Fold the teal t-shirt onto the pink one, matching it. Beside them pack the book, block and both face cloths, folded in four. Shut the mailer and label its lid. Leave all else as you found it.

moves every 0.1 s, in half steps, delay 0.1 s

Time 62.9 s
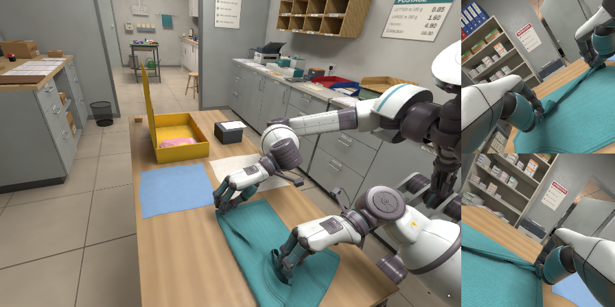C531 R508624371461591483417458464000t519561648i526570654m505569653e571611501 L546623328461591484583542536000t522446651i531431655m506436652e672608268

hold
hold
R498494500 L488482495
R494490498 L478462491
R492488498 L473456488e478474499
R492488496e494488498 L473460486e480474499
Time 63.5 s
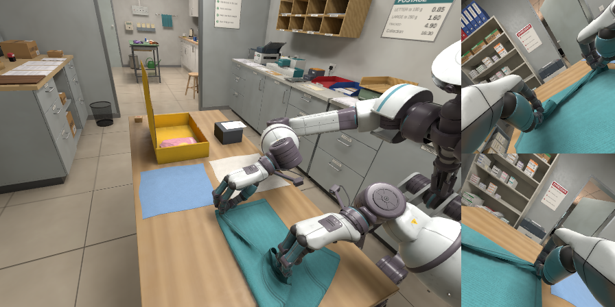C531 R507623370461591483417458464000t519561648i526570654m505569653e571611500 L544619327461591484583542536000t522446651i531431655m506436652e670607268

R490488495 L469464484e480480503
R490488495 L467464484e480482505
R490492495 L465470484e480484505
R486490493 L461468482e478484507
R484490493 L459472482e475484509
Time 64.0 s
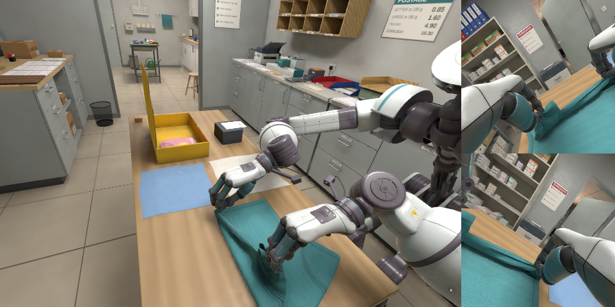C531 R504620369461591484417458464000t519561648i526570654m505569653e570609499 L535609323462591484584542536000t522446651i531431655m506436652e664601269

R484490491 L457474480e475484509
R484494491 L459480482e477488509
R482498491 L461488482e481492509
R478502493 L461496484
R478508493 L465506484
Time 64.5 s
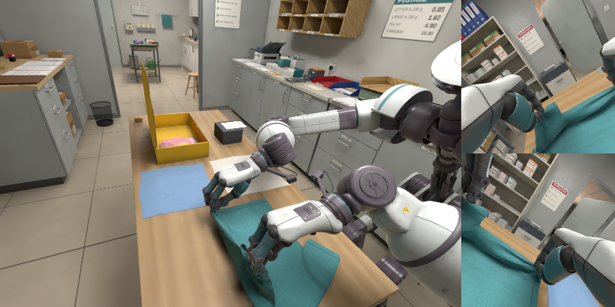C531 R500618367462591484416458464000t519561648i526570654m505569653e568607496 L523604318462591484584542536000t522446651i531431655m506436652e658597272

R482514493 L473514486
R488516493498500502500 L480516491
R494514498498500504500 L498518500498500504500
R502510502498500504500 L516516507498500506500
R508506504498500504500 L527516512498500506500
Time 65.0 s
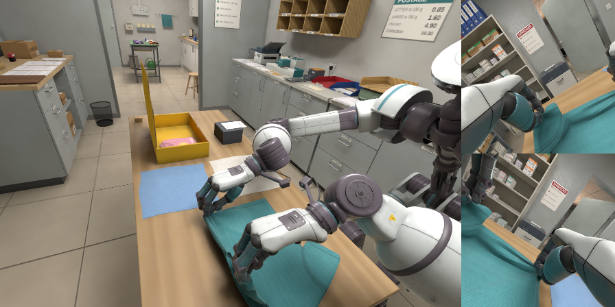C531 R496621365461590483417457465000t519561648i526570654m505569653e569609494 L517606315462591483584542536000t522446651i531431655m506436652e656599274

R508504504498500504500 L533518514498500504500e525512489
R508504504500500506500 L533520514498500504500e525510489
R508504504500500506500 L531518514498500504500e523512491
R508504504498500504500 L531520516500500504500e522516493
R506504504498500504500 L531520516500500504500e522516493
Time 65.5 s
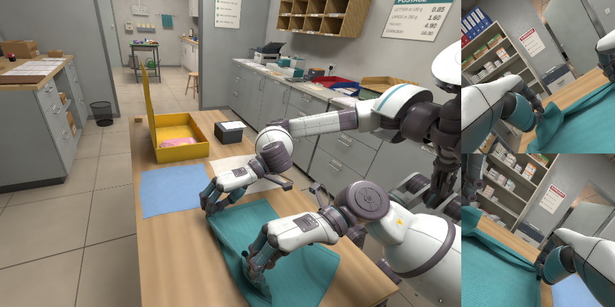C531 R498623366457588482419453465000t519561648i526570654m505569653e570611496 L526611318457588481581547535000t522446651i531431655m506436652e662603271

R508502504498500504500 L531520514498500504500
R510502505 L531524514498500504500
R510502505500500502500 L529524514
R510504505 L529528514
R508506502 L527530514
